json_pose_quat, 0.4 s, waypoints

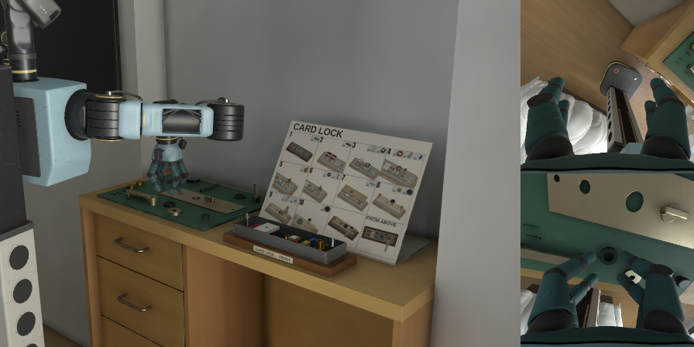R 396 -162 63, 0 0 -100, 1 -100 0, 28, tips 19 -22 131, 19 22 131, -19 22 131, -19 -22 131. L 299 302 256, 0 0 -100, 39 -92 0, 112, tips 19 66 131, 19 -66 131, -19 -66 131, -19 66 131. Base. Camera -1067 -1218 613, 85 44 -27, 46 -89 0
{"right": {"position": [0.396, -0.162, 0.063], "rotation": [0.000, 1.000, 0.007, -0.002], "gripper": 0.028, "thumb": [0.019, -0.022, 0.131], "index": [0.019, 0.022, 0.131], "middle": [-0.019, 0.022, 0.131], "ring": [-0.019, -0.022, 0.131]}, "left": {"position": [0.299, 0.302, 0.256], "rotation": [0.000, -0.980, -0.198, -0.001], "gripper": 0.112, "thumb": [0.019, 0.066, 0.131], "index": [0.019, -0.066, 0.131], "middle": [-0.019, -0.066, 0.131], "ring": [-0.019, 0.066, 0.131]}, "base": [0.000, 0.000, 0.000]}

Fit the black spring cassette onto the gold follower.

{"right": {"position": [0.397, -0.164, 0.061], "rotation": [0.000, 1.000, 0.007, -0.001]}, "left": {"position": [0.299, 0.301, 0.257], "rotation": [0.001, -0.981, -0.193, 0.003]}}
